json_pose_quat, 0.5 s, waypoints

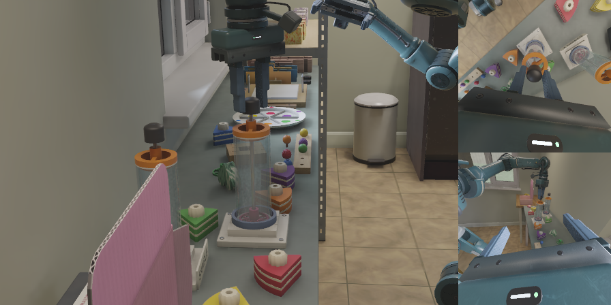R 468 -146 305, -7 99 -7, 95 9 30, 110. L 480 397 234, -1 -1 -100, 54 84 -1, 34. Camera 115 1322 483, 38 -87 -32, -92 -39 -4
{"right": {"position": [0.468, -0.146, 0.305], "rotation": [0.424, -0.411, -0.605, -0.534], "gripper": 0.110}, "left": {"position": [0.480, 0.397, 0.234], "rotation": [0.004, -0.283, -0.959, 0.004], "gripper": 0.034}}

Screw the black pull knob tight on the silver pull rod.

{"left": {"position": [0.480, 0.397, 0.233], "rotation": [0.001, -0.664, -0.748, 0.004], "gripper": 0.022}}
